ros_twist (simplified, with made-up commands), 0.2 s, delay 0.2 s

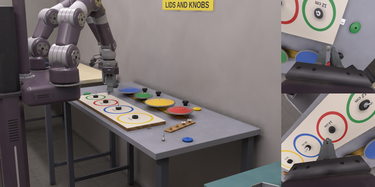R 368 26 90, 0 -1 -100, 48 88 -1, 3. L 452 241 84, 1 -1 -100, -6 100 -1, 18. Base. Camera -447 -1621 512, 50 83 -24, 86 -52 -1

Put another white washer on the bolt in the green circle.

right_twist: {linear: {x: -0.002, y: 0.012, z: -0.046}, angular: {x: -0.02, y: -0.02, z: 0.06}}
right_gripper: {position: 0.000}
left_twist: {linear: {x: -0.012, y: 0.009, z: 0.001}, angular: {x: 0.02, y: -0.01, z: 0.01}}
left_gripper: {position: 0.013}
cmd_vel: {linear: {x: 0.000, y: 0.000}, angular: {z: 0.00}}
